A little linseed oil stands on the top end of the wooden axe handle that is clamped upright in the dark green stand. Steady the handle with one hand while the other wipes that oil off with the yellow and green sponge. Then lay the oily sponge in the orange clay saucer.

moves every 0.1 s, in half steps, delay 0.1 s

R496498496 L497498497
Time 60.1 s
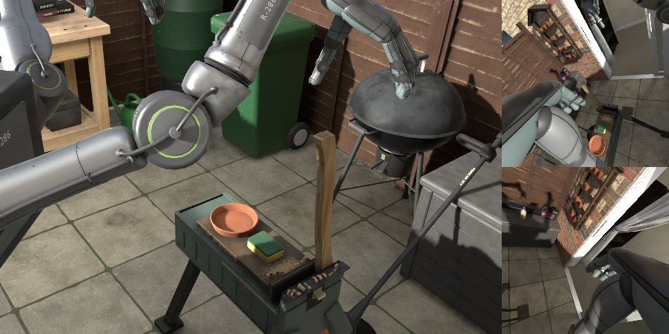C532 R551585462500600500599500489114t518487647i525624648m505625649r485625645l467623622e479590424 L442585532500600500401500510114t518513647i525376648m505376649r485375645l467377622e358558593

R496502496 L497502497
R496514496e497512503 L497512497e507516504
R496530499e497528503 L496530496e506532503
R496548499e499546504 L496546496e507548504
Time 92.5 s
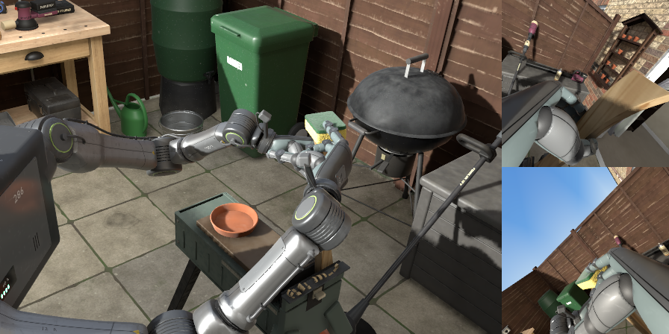C532 R536633495451514586584480551077t518487647i526623649m507540612r484627644l467623622e481688408 L558680532554543428419502441030t518469648i525422649m505421649r485420645l467426630e448708594

L493494501t500499500i500501500m500501500r500501500
Lt500501500i500499500m500499500r500499500l500499500
L493494501
Lt500501500i500499500m500499500r500499500l500498500
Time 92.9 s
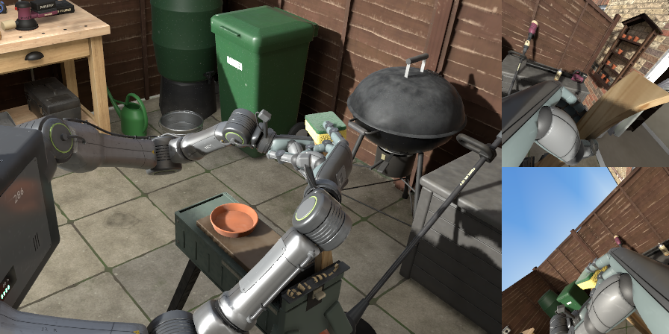C532 R536633495451514586584480551077t518487647i526623649m507540612r484627644l467623622e481688408 L557680533554543428419502441034t518471648i525420650m505419650r485419645l467425630e448707595

Lm500499500r500499500l500498500
L489490506t500505500i500496500m500496500r500495500l500495500
L483484514501500501500t500507499i500490499m500492499r500492500l500489500
L473472524504500501500t500509500i500489500m500490500r500490500l500483500
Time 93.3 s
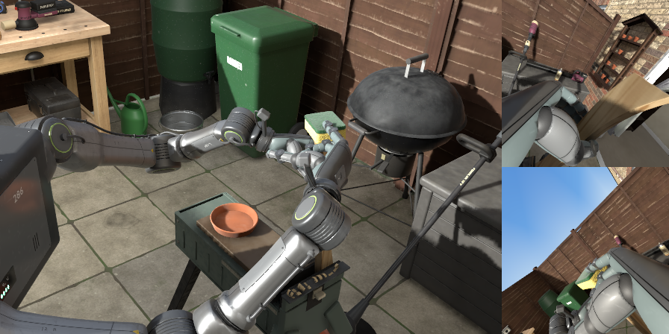C532 R536633495451514586584480551077t518487647i526623649m507540612r484627644l467623622e481688408 L556679534554543428419502441042t517475648i525416649m505415649r485414645l467419630e446705597

L467460529508502500500t500510500i500489500m500489500r500489500l501485500
L466438531518506502500t500511500i500490500m500490500r500489500l500485500
L467418527527510502500t500511500i500490500m500489500r500489500l501490500
L477402514535514502500t500511500i500489500m500489500r500489500l500488499
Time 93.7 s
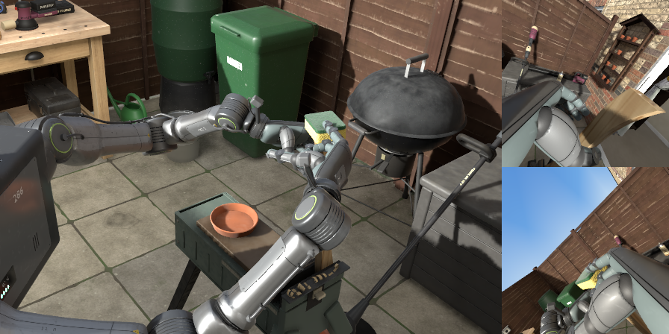C532 R536633495451514586584480551077t518487647i526623649m507540612r484627644l467623622e481688408 L551670540551550430418506444068t517488648i525402649m505402649r485400645l467399630e443691606

L486398500540518500500t501511500i500489500m500489500r500489500l500490498
L489390491540520500500t501510500i500490500m500490500r500490500l500491497
L487382487538522502500l500495498
L482376487537524503500
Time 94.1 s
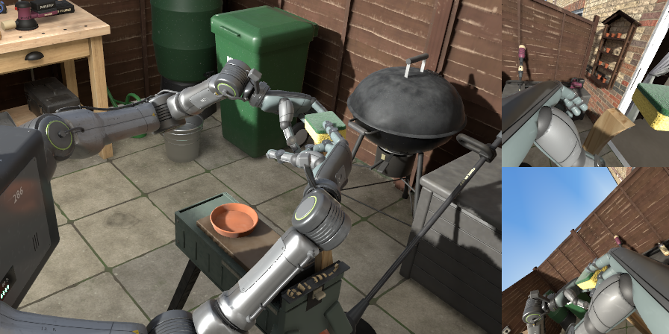C532 R536633495451514586584480551077t518487647i526623649m507540612r484627644l467623622e481688408 L549653540544566439412517456093t518500648i525389649m505389649r485388645l468389628e451676606

L479376487537524503500t500501500
L479384484535524502500
L480400477531522500500
L486430472521516499500
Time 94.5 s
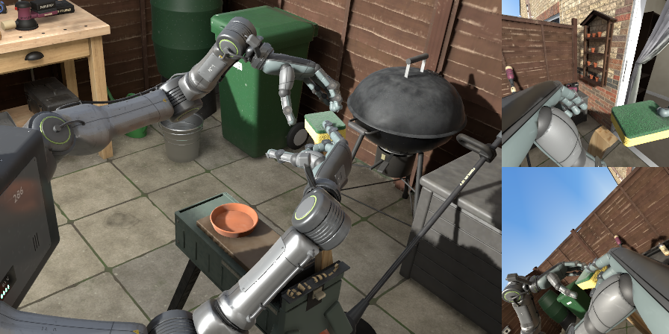C532 R536633495451514586584480551077t518487647i526623649m507540612r484627644l467623622e481688408 L545634538534578448407524473095t518501648i525388649m505388649r485387645l467388628e463662600

L493458470
L496480479504504499500
hold
hold
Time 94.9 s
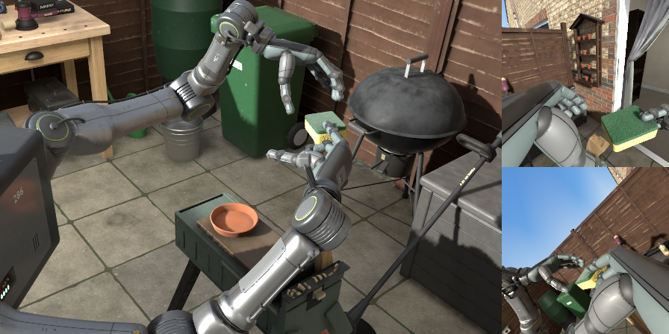C532 R536633495451514586584480551077t518487647i526623649m507540612r484627644l467623622e481688408 L545629534533581451406525479095t518501648i525388649m505388649r485387645l467388628e468660596

L497496497
hold
hold
L499500490t500499500l500501501
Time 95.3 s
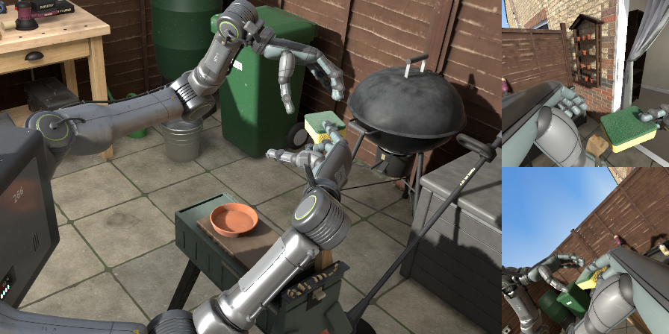C532 R536633495451514586584480551077t518487647i526623649m507540612r484627644l467623622e481688408 L545629534533581451406525479095t518501648i525388649m505388649r485387645l467388628e468660595

L502504482t500496500i500503500m500504500r500503500l500502501
L503508463t500497500i500501500m500501500r500504500
L508510445497502500500t500492501i499504501m500502500
L511506428t500498500i500501500m500502500r500501500
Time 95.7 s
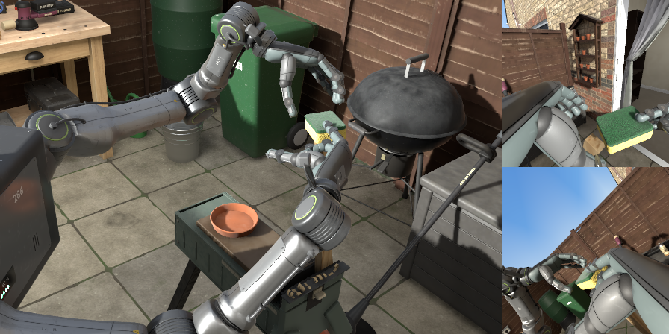C532 R536633495451514586584480551077t518487647i526623649m507540612r484627644l467623622e481688408 L546630530533580450406525479089t518497648i525390650m505390649r485391645l467390628e472663591

L512502421t500497500m500501500r500501500
L509498429t500493500i500503500m500502500
L505496445t500501500i500500499
L500494463i500501500
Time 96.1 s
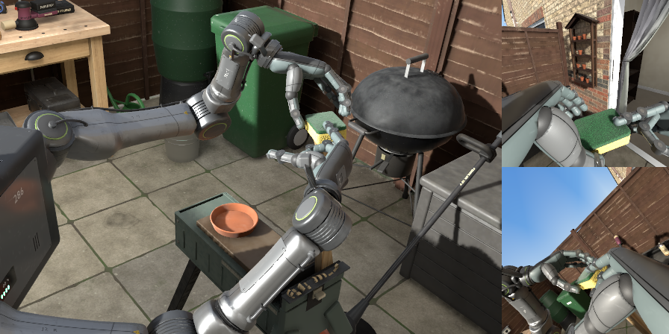C532 R536633495451514586584480551077t518487647i526623649m507540612r484627644l467623622e481688408 L548631518532580449405525479081t518491648i525393650m505392649r485391645l467390629e482666579

L499494479
L499496487
L499496493499500499500
hold
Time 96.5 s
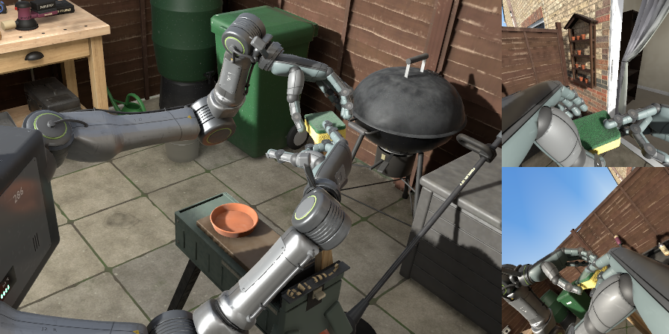C532 R536633495451514586584480551077t518487647i526623649m507540612r484627644l467623622e481688409 L549630515532580449406525479085t518496648i525393650m505392649r485391645l467390629e484667576

hold
hold
Lm500502500r500501500l500501501
Lt500496500i500504500m500505500r500504500l500505501
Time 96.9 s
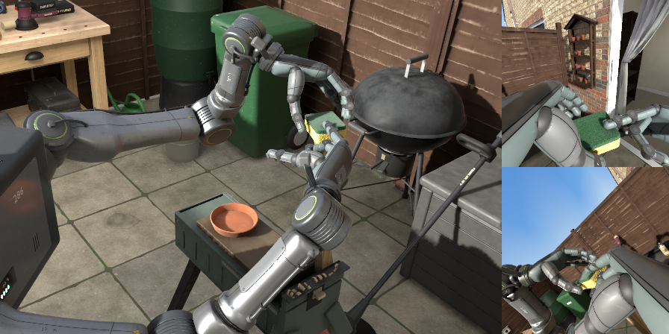C532 R536633495451514586584480551077t518487647i526623649m507540612r484627644l467623622e481688409 L549630515533580449406525479085t518496648i525393650m505393649r485392645l467390629e484667576

Lt500493500i500507500m500508500r500508500l500508501
Lt500490500i500510500m500510500r500510500l500509501
Lt500490500i500510500m500511500r500511500l500510500
Lt500490500i500511500m500511500r500511500l500505500
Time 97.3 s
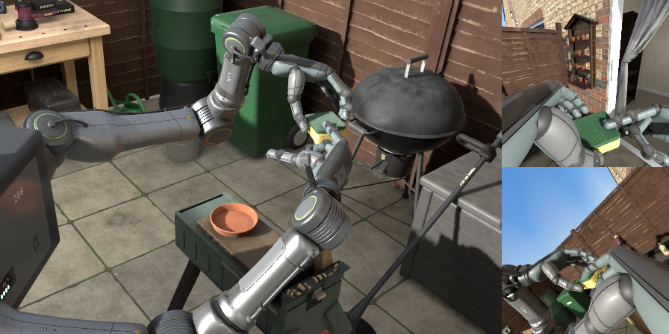C532 R536633495451514586584480551077t518487647i526623649m507540612r484627644l467623622e481688409 L549630515533580449406525479068t518488648i525401650m505402649r485401645l467400630e484667576

Lt500491500i500505500m500505500r500505500l500504500
Lt500497500i500505500m500504500r500505500l500504500
Lt500497499
Lt500496499
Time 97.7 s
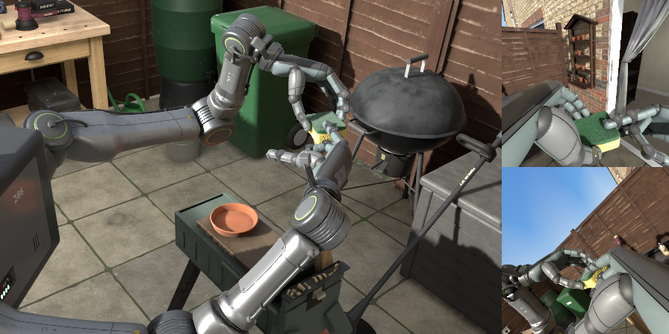C532 R536633495451514586584480551077t518487647i526623649m507540612r484626644l467623622e481688408 L549630515533580449406525479056t518483648i525409650m505409650r485409645l467407630e484667576

hold
Lt499499500
Lt500493499i500505499m500503499r500505499l500504500
Lt500487499i500508499m500505499r500507499l500506500
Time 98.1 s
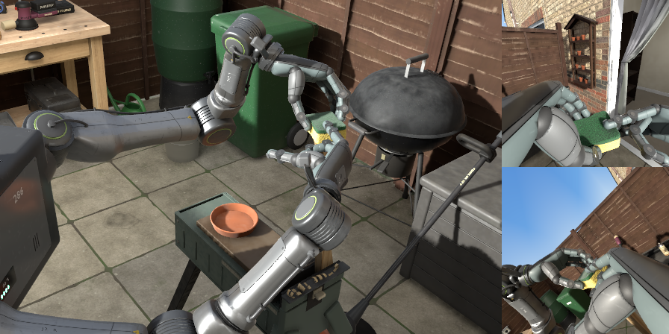C532 R536633495451514586584480551077t518487647i526623649m507540612r484626644l467623622e481688408 L549630515533580449406525479055t518483648i525410650m505410649r485410645l467409630e484667576

R496498496 Lt501482497i500510498m500506498
R496498493 L496496501t500483498i500509499m500505499r500505500l500504500
R494498486 L493496507t500489498i500506499m500505499r500505500l500504500
R493498476 L493496518500498500500t499494500i500503500m500504500r500505500l500504500
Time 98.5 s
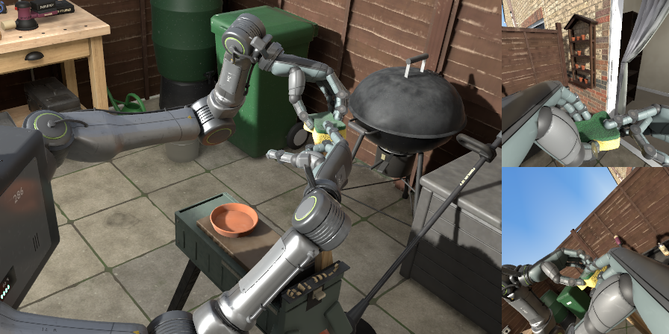C532 R536633494451514586584480551077t518487647i526624648m507540612r484627644l467623622e481688408 L549630515533580449406525479039t519473647i525418649m505414648r485416645l467415630e484667577

R492498463 L490496530500496497500t499497500r500506500l500504500
R489498446 L488494548499492496500t499498500
R487498432 L482496565499488493500r501505500l500502500
R484498421 L475502589499482487500t499497499i500501500
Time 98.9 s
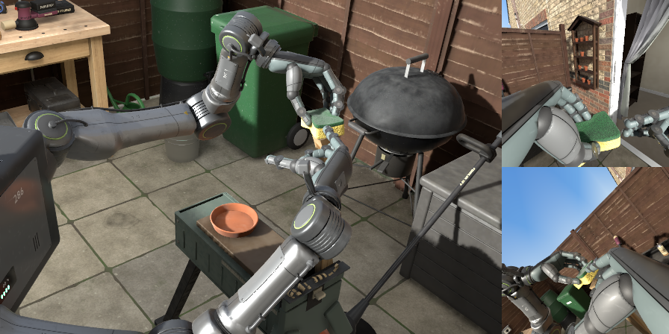C532 R535633487451514586584480551077t518487647i525624648m507540612r485626644l467623622e481691403 L547630523536579450407527475042t519477648i525418649m504416649r485419645l467419630e478665585

R483498414 L466510606499476482500l500501500
R485498428 L458526608502474482500t499496499
R488498448 L452542600503476483500t499496500m500501500
R490498470 L454564582509482489500
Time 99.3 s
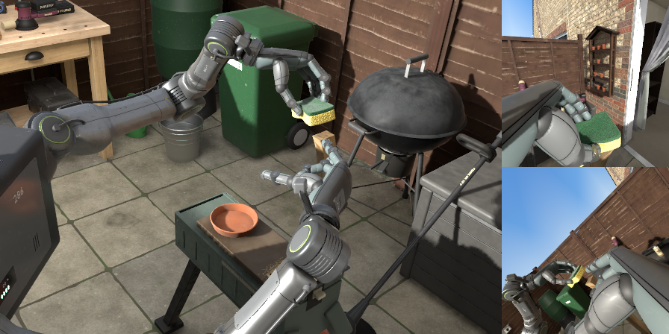C532 R532633474452514586584480550077t518487647i525624648m507540612r485626644l467623622e481694394 L542634542551574456415536462045t519479648i525417649m504416649r485420646l467420630e454662606

L455582569511486494500t499496500i500501500
L460598556511490503500
L463608551511492509500
L466614548511494514500
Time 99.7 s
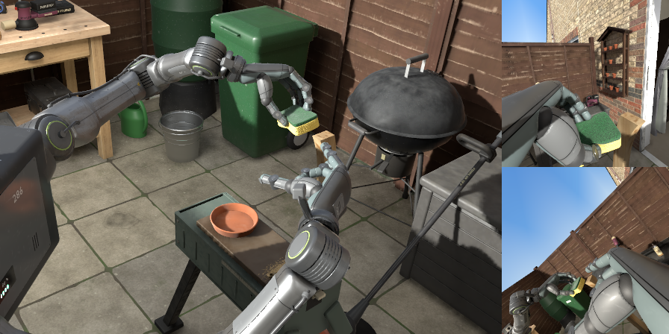C532 R532634473451514586584480551077t518487647i525624648m507540612r485626644l467623622e481694392 L536650553555576465418540458046t519480649i525417649m504416649r485420646l467420630e430655618

L467618546510494516500
R497498497 L467618546508494517500
L466618548508496517500
L464616549505496517500
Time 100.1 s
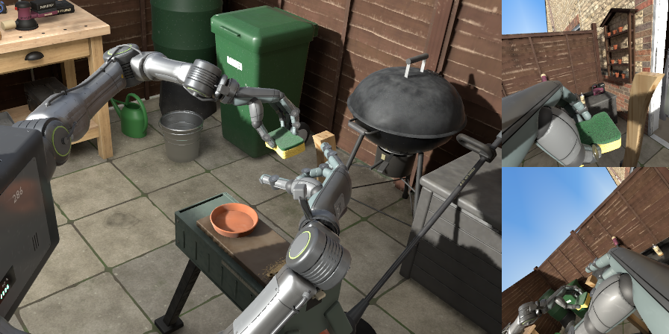C532 R532634473451514586584480551077t518487647i525624648m507540612r485626644l467623622e481694392 L531671562548583471416534458046t519480649i525417649m504416649r485420646l467420630e417649622

L463616551504496518500
L461614552501496518500
L458614552500498517500
L454612553498498516500
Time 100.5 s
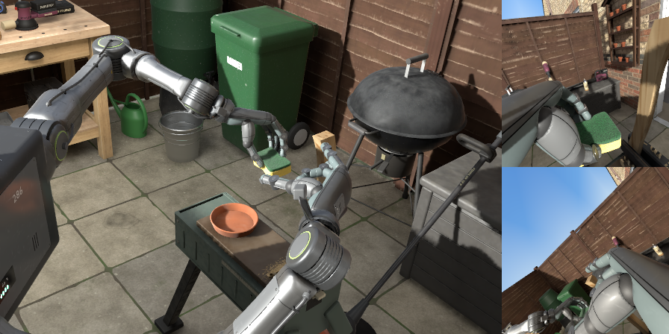C532 R532634473451514586584480551077t518487647i525624648m507540612r485626644l467623622e481694392 L525692570540587472414526457046t519480649i525417649m504416649r485420646l467420630e409645623

L450612555497500514500
L446608553494500514500
L441608555493500513500
L437604553493500513500
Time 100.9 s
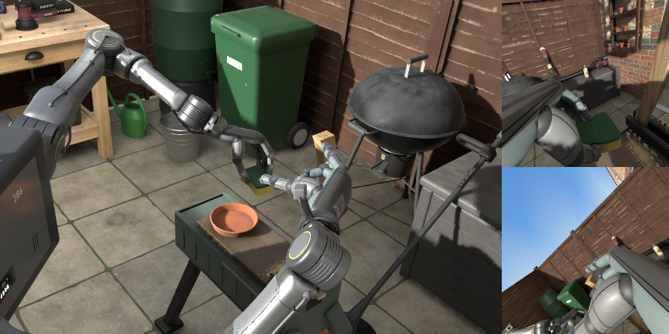C532 R532634473451514586584480551077t518487647i525624648m507540612r485626644l467623622e481694392 L517712580533589469412517456046t519480649i525417649m504416649r485420646l467420630e403642624

L432604553494500511500
L433598549494500508500
L437592545
L450574532497498503500
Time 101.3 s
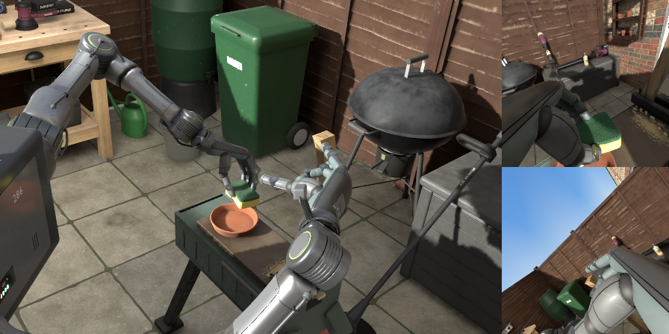C532 R532634473451514586584480551077t518487647i525624648m507540612r485626644l467623622e481694392 L506730588528589465411511456046t519480649i525417649m504416649r485420646l467420630e396649625

L464552521
L479528507
L490510501
hold
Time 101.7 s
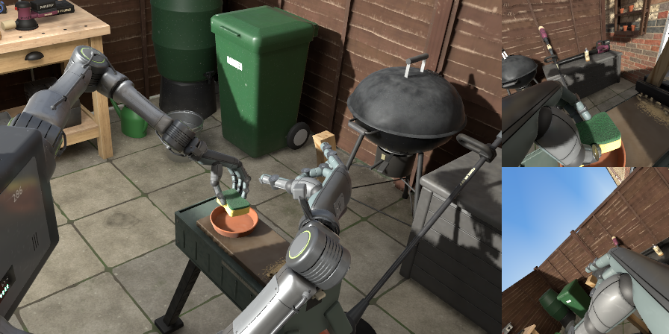C532 R532634473451514586584480551077t518487647i525624648m507540612r485626644l467623622e481694392 L502738591528589465411510455046t519480649i525417649m504416649r485420646l467420630e390657625

hold
hold
hold
hold
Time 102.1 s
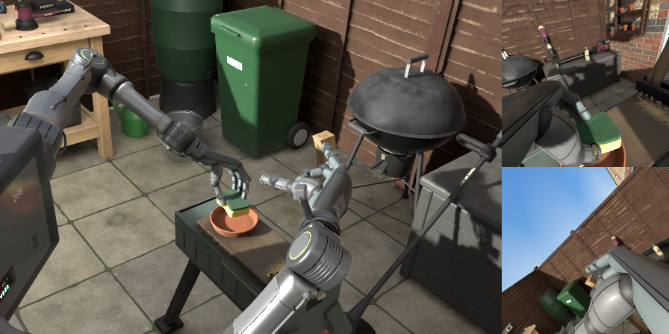C532 R532634473451514586584480551077t518487647i525624648m507540612r485626644l467623622e481694392 L502738591528590465411510455046t519480649i525417649m504416649r485420646l467420630e390658625

hold
L493494499
hold
hold
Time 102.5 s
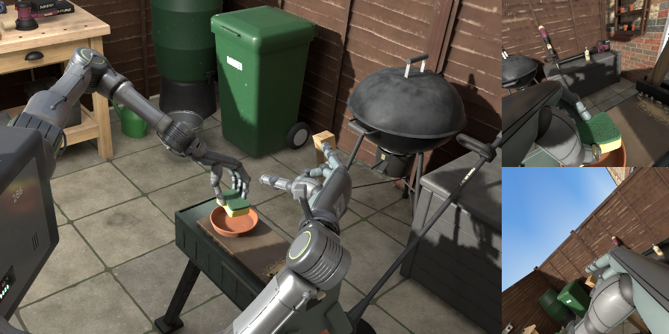C532 R532634473451514586584480551077t518487647i525624648m507540612r485626644l467623622e481694392 L502738591528590465411510455046t519480649i525417649m504416649r485420646l467420630e390657625

hold
L496500499
L496510499
L497528500
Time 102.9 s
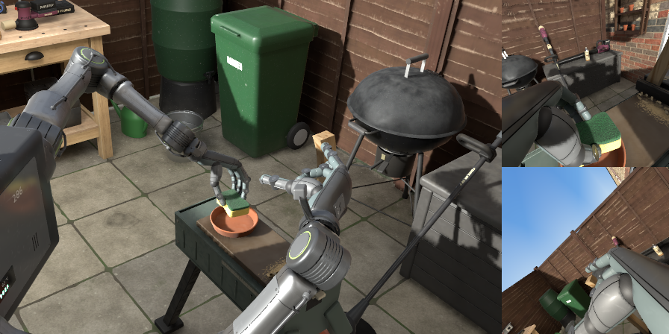C532 R532634472451514586584480551077t518487647i525624648m507540612r485626644l467623622e481694392 L502739591528590465411510455046t519480649i525417649m504416649r485420646l467420630e390659625

L497546500499500499500
L497556500
L497556497
L497546497
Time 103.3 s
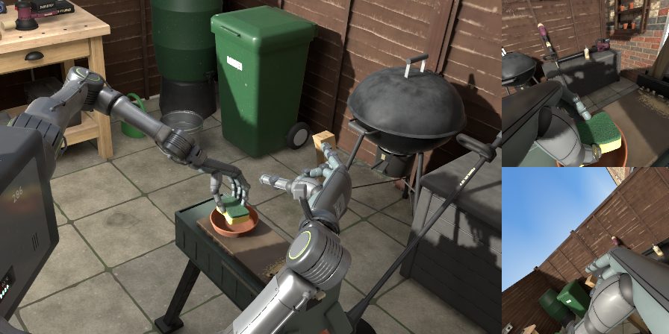C532 R532634473451514586584480551077t518487647i525624648m507540612r485626644l467623622e481694392 L502748591528589465411510455046t519480649i525417649m504416649r485420646l467420630e385676623

L496534496501500499500
L497522497
L497512500
hold
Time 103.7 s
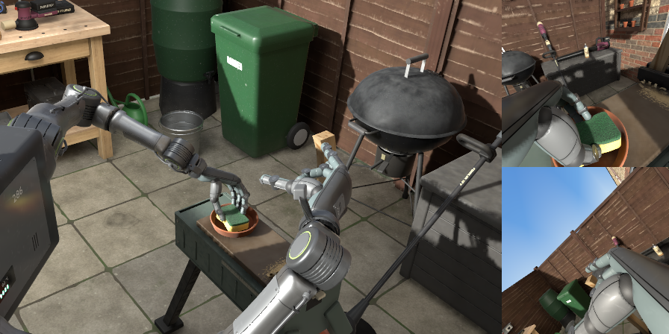C532 R532634472451514586584480551077t518487647i525624648m507540612r485626644l467623622e481694392 L502753591528589465411511455046t519480649i525417649m504416649r485420646l467420630e384684621

hold
hold
hold
hold
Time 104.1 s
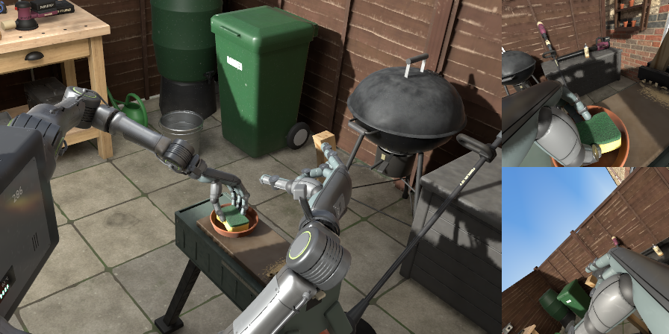C532 R532634473451514586584480551077t518487647i525624648m507540612r485626644l467623622e481694392 L502754591529589465411511455046t519480649i525417649m504416649r485420646l467420630e384685621

L497498497
hold
hold
hold
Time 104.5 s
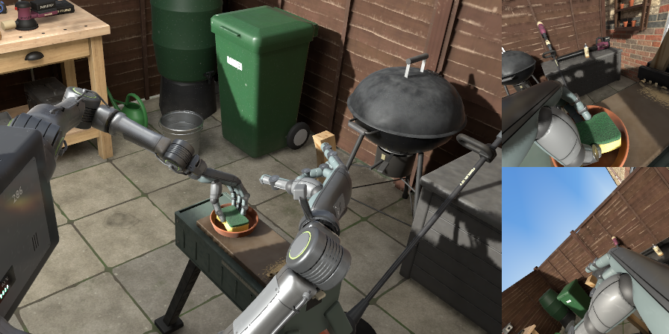C532 R532634473451514586584480551077t518487647i525624648m507540612r485626644l467623622e481694392 L502754591528589465411511455046t519480649i525417649m504416649r485420646l467420630e384686621

Li500501500r500502499
Lt499499499i500497500m500497500r500496500l500494501
Lt499505499i500489500m500489500r500489500l500484501
Lt499508500i500484500m500484500r500482499l500479500
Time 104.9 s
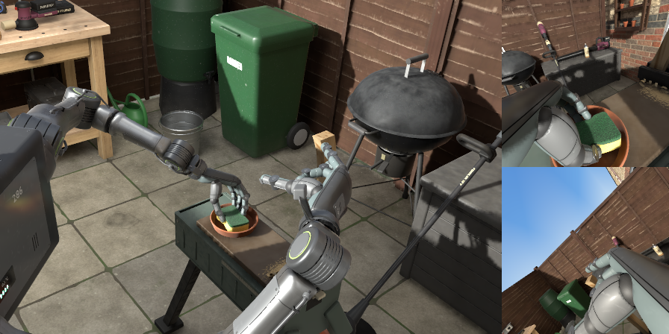C532 R532634473451514586584480551077t518487647i525624648m507540612r485626644l467623622e481694392 L502754591528589465411511455053t518483648i525412650m504412649r485415646l467413631e384686621

Lt499507500i500486500m500487500r500483499l501486499
Lt500506500r500487499l501493499
Lt500502500i500498500r500495500l500496499
Lr500499500
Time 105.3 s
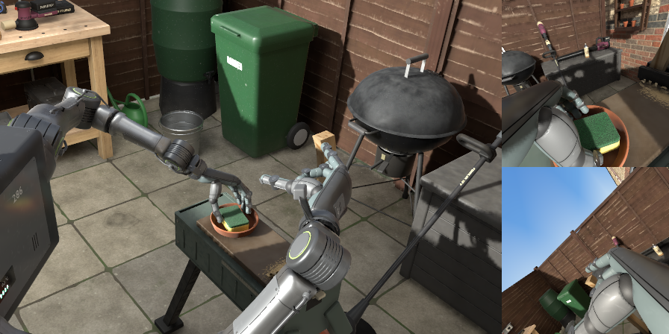C532 R532634473451514586584480551077t518487647i525624648m507540612r485626644l467623622e481694392 L502754591529589465411511455074t518490648i525399650m504399649r485398645l468399630e384686621

hold
L497492497l500499500
L497484497
L499470496
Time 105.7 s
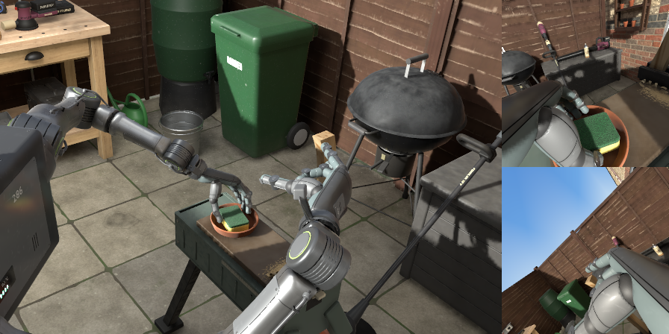C532 R532634473451514586584480551077t518487647i525624648m507540612r485626644l467623622e481694392 L502753591529589465411511455073t518490648i525399650m504399649r485398645l467396630e384685621

L501454496
L507430490
L514410483
L524396471
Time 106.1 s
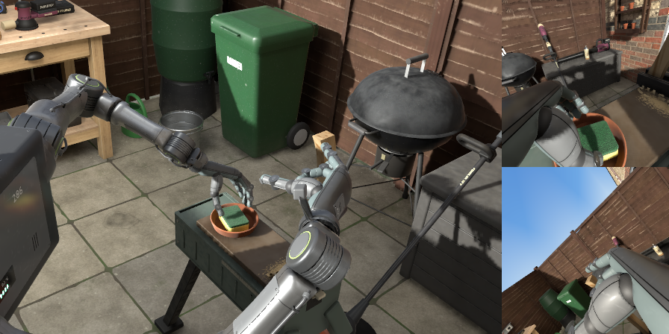C532 R532634473451514586584480551077t518487647i525624648m507540612r485626644l467623622e481694392 L504745590529589465411511455073t518490648i525399650m504399649r485398645l467396630e386677623

L533392462
L537400455
L539414454
L531436464
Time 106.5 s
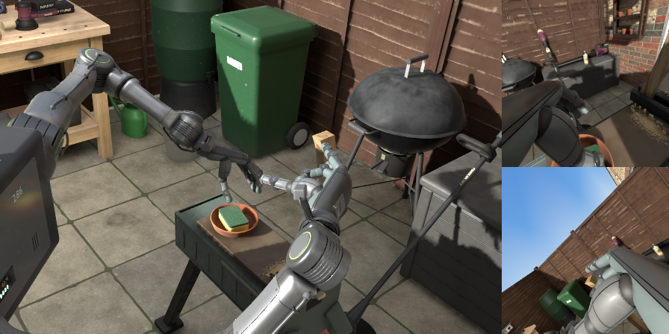C532 R532634472451514586584480551077t518487647i525624648m507540612r485626644l467623622e481694392 L511726583528589465411511455073t518490648i525399650m504399649r485398645l467396630e397656625

L520458475
L509476486
hold
hold
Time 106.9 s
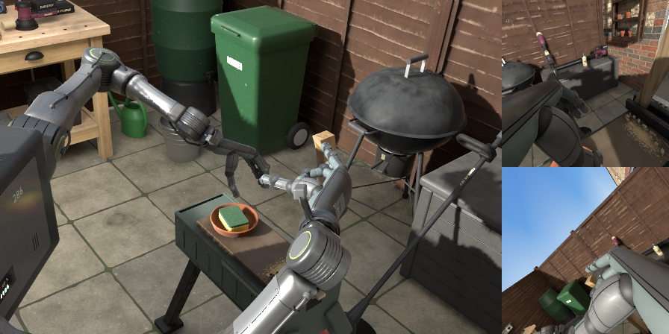C532 R532634473451514586584480551077t518487647i525624648m507540612r485626644l467623622e481694392 L514721580528589465411511455073t518490648i525399650m504399649r485398645l467396630e400656625

hold
hold
hold
hold
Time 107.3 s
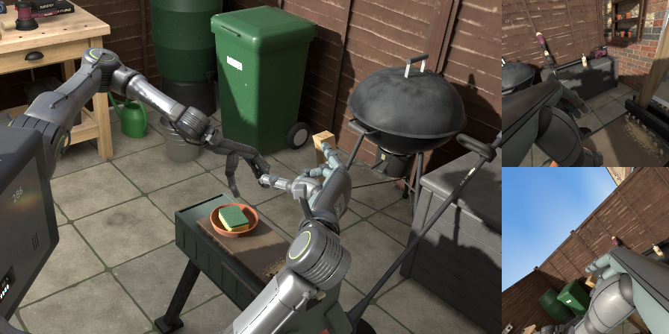C532 R532634473451514586584480551077t518487647i525624648m507540612r485626644l467623622e481694392 L514721580528589465411511455073t518490648i525399650m504399649r485398645l467396630e400656625

hold
hold
hold
hold
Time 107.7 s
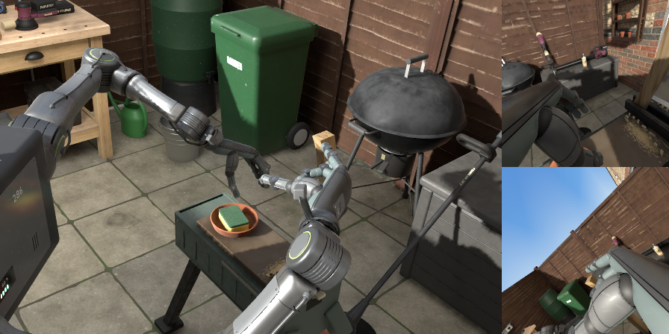C532 R532634473451514586584480551077t518487647i525624648m507540612r485626644l467623622e481694392 L514721580528589465411511455073t518490648i525399650m504399649r485398645l467396630e400656625

hold
hold
hold
hold
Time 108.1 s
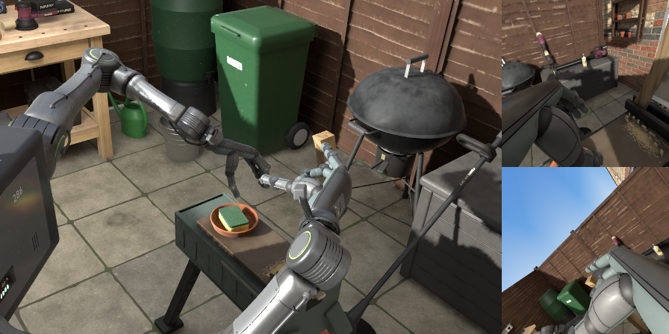C532 R532634473451514586584480551077t518487647i525624648m507540612r485626644l467623622e481694392 L514721580528589465411511455073t518490648i525399650m504399649r485398645l467396630e400656625

hold
hold
hold
hold
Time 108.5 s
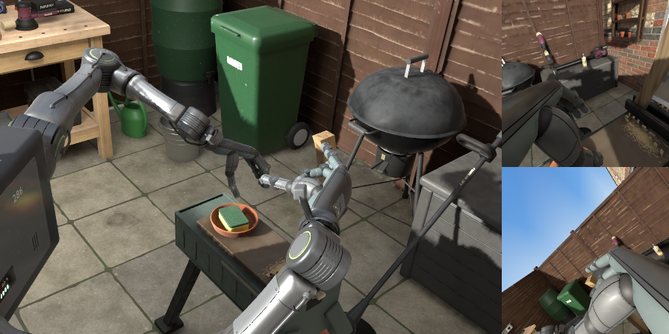C532 R532634473451514586584480551077t518487647i525624648m507540612r485626644l467623622e481694392 L514721580528589465411511455073t518490648i525399650m504399649r485398645l467396630e400656625

done
